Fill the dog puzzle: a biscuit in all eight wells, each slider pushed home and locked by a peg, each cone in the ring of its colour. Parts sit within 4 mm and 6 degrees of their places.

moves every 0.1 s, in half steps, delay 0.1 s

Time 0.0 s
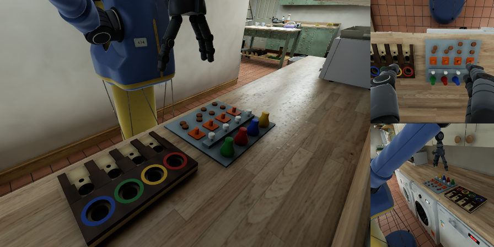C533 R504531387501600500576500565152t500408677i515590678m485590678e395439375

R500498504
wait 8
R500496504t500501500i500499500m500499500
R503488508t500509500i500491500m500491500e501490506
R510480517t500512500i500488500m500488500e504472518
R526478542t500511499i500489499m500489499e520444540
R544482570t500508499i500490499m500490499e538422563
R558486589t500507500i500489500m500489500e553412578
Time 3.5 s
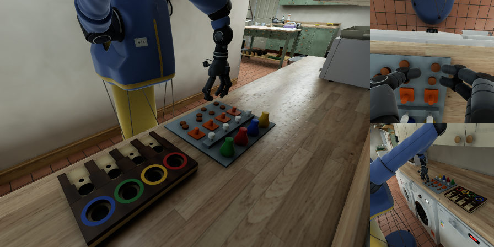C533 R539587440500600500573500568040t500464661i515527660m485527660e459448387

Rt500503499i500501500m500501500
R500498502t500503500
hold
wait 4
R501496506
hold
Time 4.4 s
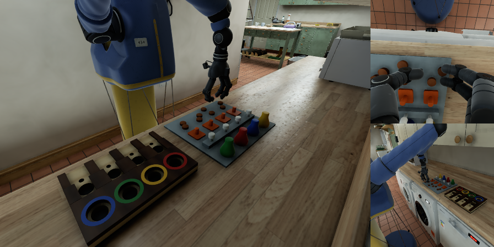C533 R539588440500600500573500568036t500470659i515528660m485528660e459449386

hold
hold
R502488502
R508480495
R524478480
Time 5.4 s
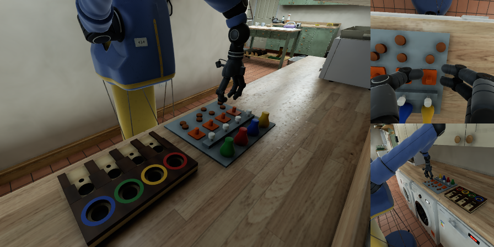C533 R554584428500600500573500568036t500470659i515528660m485528660e462448389

R539514468e524522504
R525518482
R511516493
R504512500
hold
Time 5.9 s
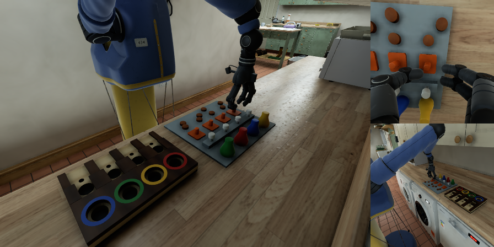C533 R561588422500600500573500568036t500470659i515528660m485528660e467453389

hold
hold
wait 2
R498484504
R495470508
R485468517
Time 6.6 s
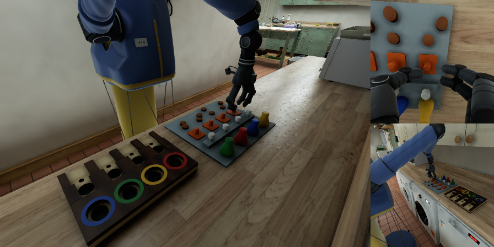C533 R561588422500600500573500568036t500470659i515528660m485528660e467453389

R476482526
R478506524e498500498
R485524517
R493526511500498502500
R499518506
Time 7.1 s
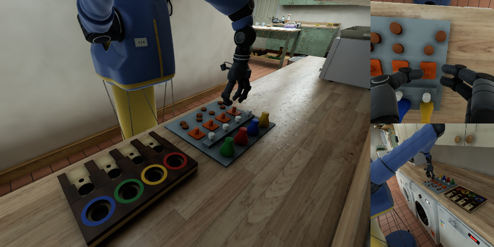C533 R557587426500600500573500568036t500470659i515528660m485528660e465451389

R500506504
hold
hold
hold
hold
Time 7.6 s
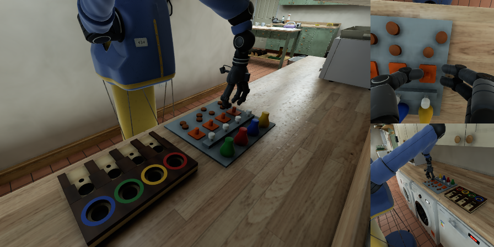C533 R556589427500600500573500569036t500470659i515528660m485528660e466452389

R500492498500508500500
R501484494500516500500
R501484490500526500500
R501492484500534500500
R502498482500538500500
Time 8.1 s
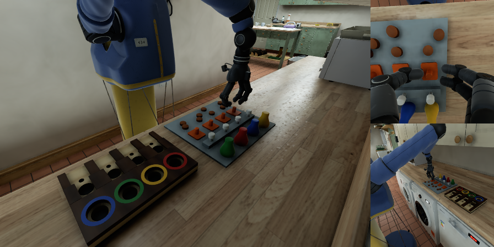C533 R557587425500600500581500558036t500470659i515528660m485528660e465452388

R502498482500540500500e495514488
R502500482498534500500
R502502480498526500500
R503508488500514500500
R502510496
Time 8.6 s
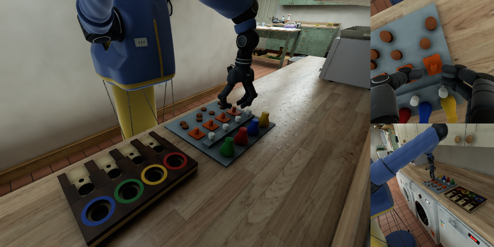C533 R557588419500600500595500532036t500470659i515528660m485528660e463456385

hold
R498500504498500500500
R498498504
hold
hold
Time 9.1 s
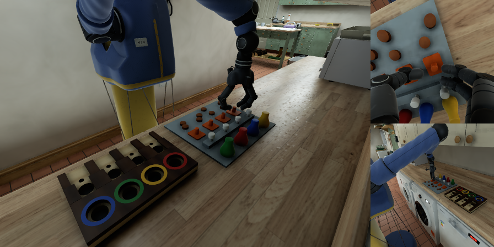C533 R557589419500600500595500531036t500470659i515528660m485528660e463457384

R501488506500498500500
R495478514500494500500
R485474537500482500500
R475480558500472500500e497478512
R470488569500466500500e501478514
R470494571500464500500e505482514
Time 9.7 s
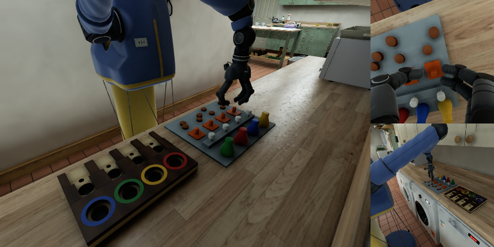C533 R554586425500600500591500542036t500470659i515528660m485528660e462453386

R470500569500464500500e507488511
R472504567500468500500e511494511
R477510554500476502500e513502507
R483514540502486502500e512508503
R492516521
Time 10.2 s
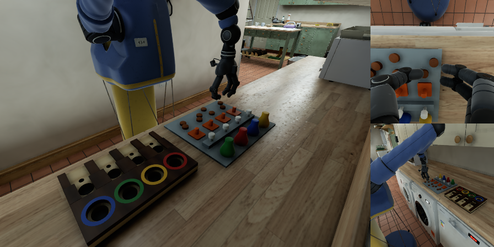C533 R547586442500600499575500566036t500470659i515528660m485528660e464449390

R497512508500498500500
R500508504
R500502504500500500500
hold
hold
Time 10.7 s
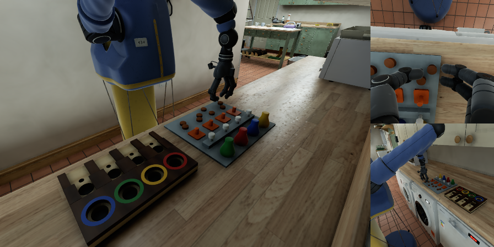C533 R546590444500600500573500568036t500470659i515528660m485528660e466451390

hold
R500506502t500505500i500495500m500495500
R502514502
R502516502i500495500m500495500
R500510504t500503500i500495500m500495500
R500504504i500495500m500495500
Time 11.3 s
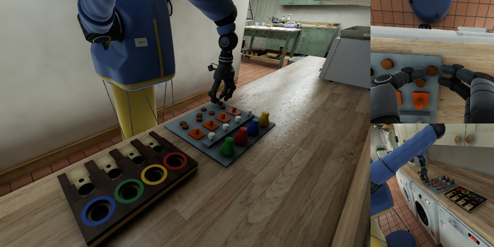C533 R546592444500600500573500568026t500475659i515523660m485523660e467453389

Rt500503500i500495500m500495500
Rt500503500i500495500m500495500
Rt500504500i500495500m500495500
Rt500504500i500495500m500495500
R500494502t500504500i500495500m500495500
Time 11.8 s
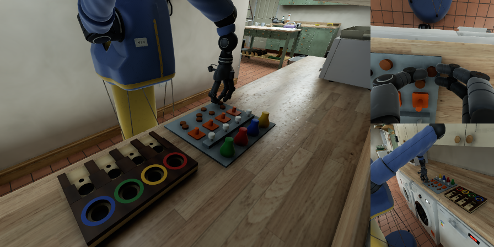C533 R546593444500600500573500568014t500479659i515516660m485516660e467453389

R498482502t500504500i500495500m500495500
R496468498t500505499i500495500m500495500
R484452481t500505499i500495500m500495500
R471444462t500505500i500496500m500496500e440466485
R454454438t500504500e421470473
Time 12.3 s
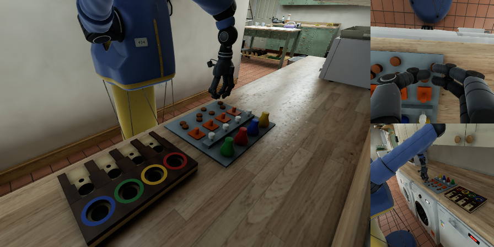C533 R544585441500600500573500568000t500486658i515509660m485509660e463450388

R443470425t500504500e414484463
R436484415t500500499e410496458
R434494413t500502499i500498499m500498499e412502460
R436498413t500504497i500495498m500495498e414504463
R438496415t500507496i500494497m500494497e415504467
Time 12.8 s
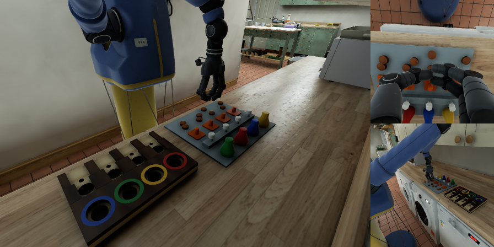C533 R528580420501600500573499568000t500490658i515506660m485506660e440445380

R437498417i500495497m500495497e415508471
R436498415e413508473
R436498415i500497498m500497498e416510475
R436496415
R436498415500500502500t500505498e411542466
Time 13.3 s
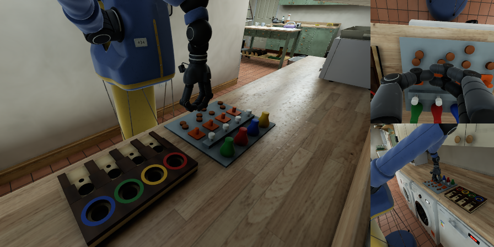C533 R512580397501600500573499568000t500492656i515504658m485504658e417447372

R436498415e411548466
R434500413t500504498e416534477
R438496415i500497499m500497499e425518489
R441498419e431518492
R439500419t500503498e433518494
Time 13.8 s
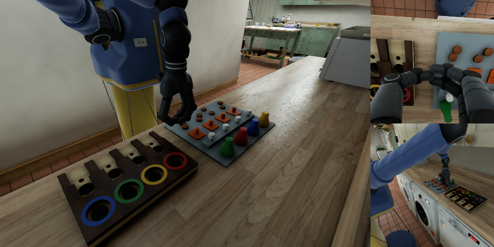C533 R495580373500600501573499568000t500493657i515504659m485504659e394454366

R445502426i500497499m500497499e444514497
R452504438498500500500t500503499e456514498
R468508455e472514496
R477512472t500503499i500498499m500498499e484516495
R489514487t500502499i500499499m500499499e495514494
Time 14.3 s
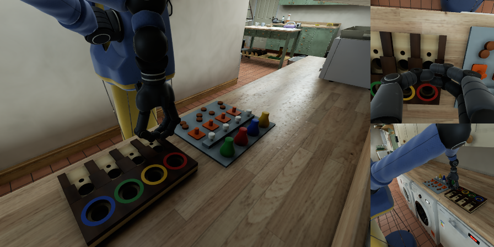C533 R483582356500600501573499568000t500492657i515504659m485504659e380458365

R498512498
hold
R500500504t500503498i500498498m500498498
hold
Ri500497498m500497498
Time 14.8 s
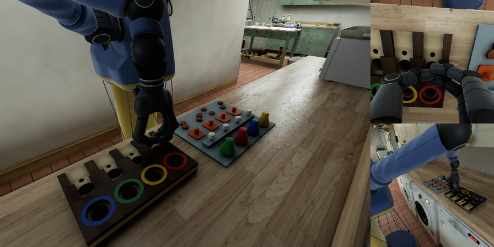C533 R482585355500600500573500568000t500492657i515505659m485505659e379459365

Rt500504498
hold
hold
hold
hold
hold
hold
Rt500503498
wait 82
R500494504
R505488508t500500499i500500499m500500499
R511480515t500490502i500510501m500510501
R528478540t500481503i500514500m500514500
R546482566t500479502i500520501m500520501e544486502
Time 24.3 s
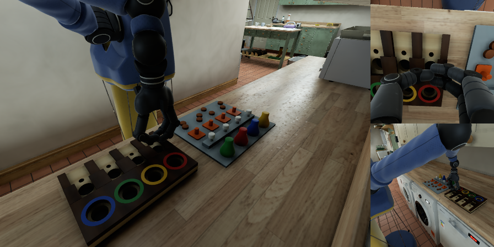C533 R483583356500600500573500568000t500491657i515506659m485506659e380459365

R562488587i500516501m500516501e564484502
R569492594i500511501m500511501e573486504
R569496596e577490503
R569498596e579494505
R569496596e581496507
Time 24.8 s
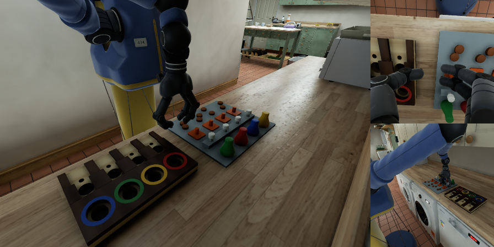C533 R498581377500600500573501568035t500470659i515527660m485527660e397454367

R567498597e583496509
R569496596e585496513
R569498596e590498516
R569498594e588500518
R569496596e588500522
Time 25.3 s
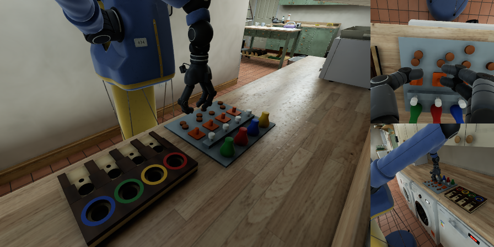C533 R516581402500600500573500568036t500470659i515528660m485528660e420451371

R567498597e591502528
R567498597500500500500
R569500596
R569504594e592510536
R562516587e587514534
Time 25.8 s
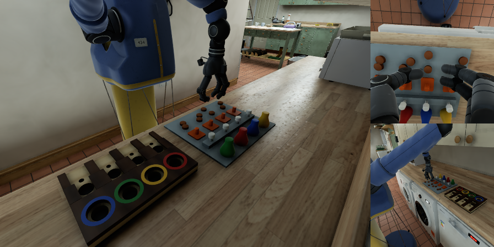C533 R534581427499600500573501568036t500470659i515528660m485528660e446450379

R555526577e579522529
R539538555e560532517
R521542532e539534505
R507532513
R502518504
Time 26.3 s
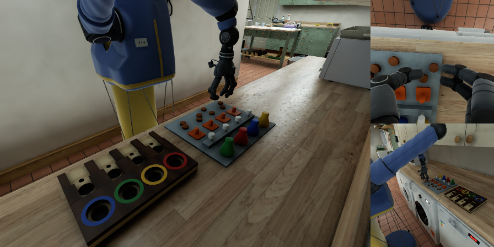C533 R546589443499600500573501568036t500470659i515528660m485528660e465455387

R500508502
hold
hold
hold
hold
R498508502t500508500i500495500m500495500
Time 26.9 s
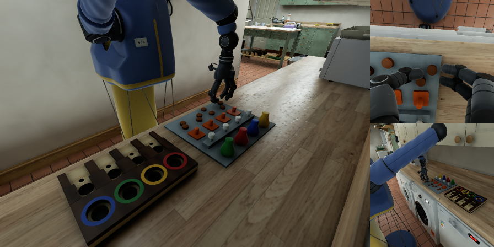C533 R546591444500600500573500568036t500470659i515528660m485528660e466457386

R498516502500498500500
R500514502i500495500m500495500
R500508502i500495500m500495500
Rt500501500i500495500m500495500
Rt500502500i500495500m500495500
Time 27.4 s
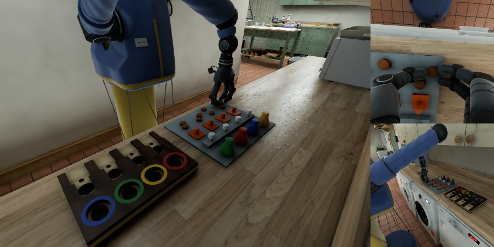C533 R546595443500600500572500569021t500478659i515522660m485522660e467459385

Rt500503500i500495500m500495500
Rt500503500i500495500m500495500
Rt500500499i500495500m500499500
R500496502t500501498i500499499m500499499
R500484502t500504497i500497498m500497498
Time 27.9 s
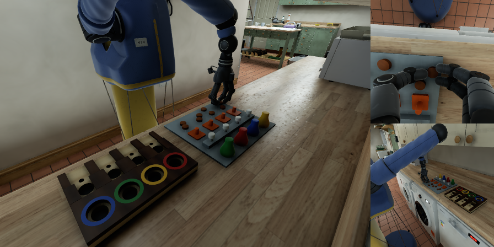C533 R546595443500600500572500569015t500479659i515516661m485517661e467459385

R498470498t500505497m500496497
R484454481t500505498i500497498m500496498e463470493
R466450459t500506498i500496498m500494498e440466483
R450458438e423476469
R441474423e412488462
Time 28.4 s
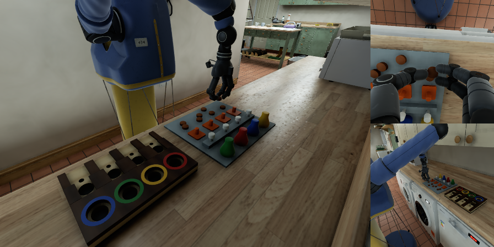C533 R541585437500600500572500569015t500480658i515516660m485517660e459453384

R439488417t500506497i500495498m500494497e412498460
R436494415t500507497e410502462
R436496415e412504464
R436498415t500507496i500495497m500493496e411506468
R436498415i500494497e411508470
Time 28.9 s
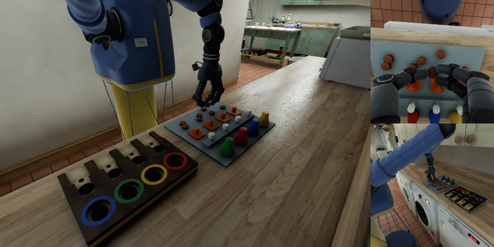C533 R525583414500600501572499569014t500480659i515516660m485517661e436452374

R436498415t500508496m500492496e413510473
R436496415e414508477
R437498417e416510481
R437498417e416512483
R436498415e418512485
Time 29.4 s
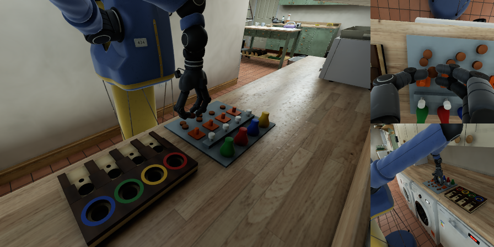C533 R508583391500600501572499569014t500480659i515516660m485517661e412453368

R436496415e421512489
R436498415e423514491
R437498417e429514494
R441498419e435514496
R445502426e443518495
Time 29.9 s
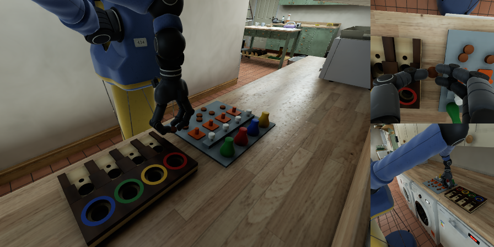C533 R491583368500600500572500569014t500480659i515516660m485517661e391456365

R455506440e449534488
R466510457e460546483
R477514472e473540486
R489514487e489522493
R498510498500500500500
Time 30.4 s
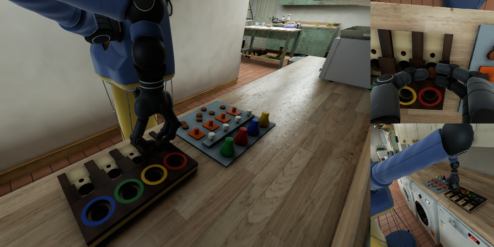C533 R481587354500600500572500569014t500480659i515516660m485517661e379464363

R502504504
hold
R500498504498500500500
R500496504
hold
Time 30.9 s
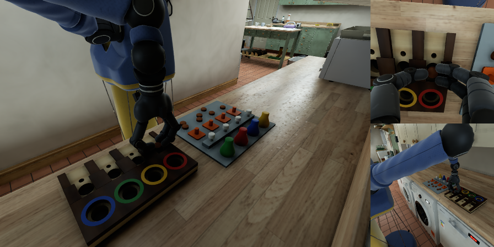C533 R481588354500600500572500569014t500480659i515516660m485517661e378465363

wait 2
R500500504t500504498i500497499m500496498
Rt500500499i500499500m500499500
Rt500498500i500502500m500502500
Rt500497500i500503500m500503500
R500488504t500496500i500505500m500505500
